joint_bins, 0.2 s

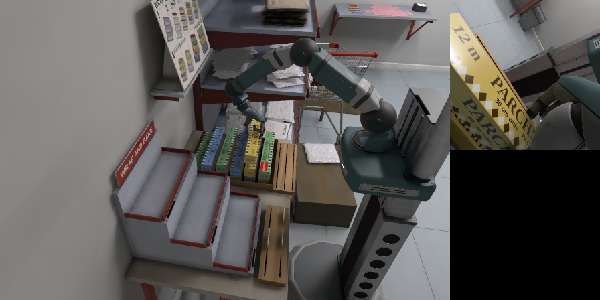R joints 21 53 79 85 152, 496 -163 1022, 3 29 -96, -100 -3 -4, 26, tips 16 18 124, 15 74 125, 6 44 69. Torso joints 788. Base. Camera 407 986 1845, 15 -77 -62, -98 -19 -1

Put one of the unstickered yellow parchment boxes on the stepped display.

120 111 137 119 100 31 128 128 128 128 128 128 128 128 127 128 128 128 128
